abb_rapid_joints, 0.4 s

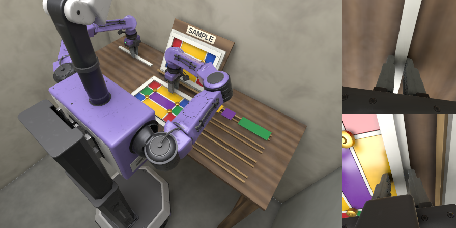R joints 103 5 71 82 -47 -89 7, 479 56 36, -2 0 -100, 100 3 -2, 34. L joints 104 60 62 72 -51 -92 -53, 564 463 20, 0 0 -100, 100 1 0, 19. Torso joints 697. Base. Camera -131 -449 819, 47 40 -79, 65 -76 0
T_ROB_R: MoveAbsJ [102.6,5.1,70.9,81.6,-47.3,-89.2,6.7], vmax, fine, tool0;
T_ROB_R: g_MoveTo 34.0;
T_ROB_L: MoveAbsJ [103.8,59.9,61.6,71.8,-50.8,-91.9,-53.1], vmax, fine, tool0;
T_ROB_L: g_MoveTo 19.0;
Set_torso [696.9];
Set_base [0.0,0.0,0.0];

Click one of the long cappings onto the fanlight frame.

T_ROB_R: MoveAbsJ [103.9,6.5,71.9,86.0,-47.9,-89.5,9.9], vmax, fine, tool0;
T_ROB_L: MoveAbsJ [114.3,68.2,60.4,89.0,-50.0,-100.5,-40.3], vmax, fine, tool0;
T_ROB_L: g_MoveTo 0.2;
Set_base [0.1,0.0,0.0];
